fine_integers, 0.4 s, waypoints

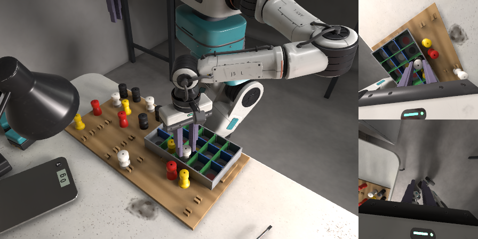R 319 -269 210, 0 0 -100, -84 -54 0, 24. L 373 390 76, -1 0 -100, 100 -3 -1, 31. Base. Camera 637 828 669, -36 -64 -68, -87 49 -1
31859,-26898,20970,27569,-15052,-54,2357,37283,39018,7579,-22525,-21828,40,3062,0,0,0

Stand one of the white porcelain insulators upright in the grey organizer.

31843,-26889,20991,27568,-15053,-54,2357,37302,39017,6758,-22525,-21844,22,4562,-5,1,1
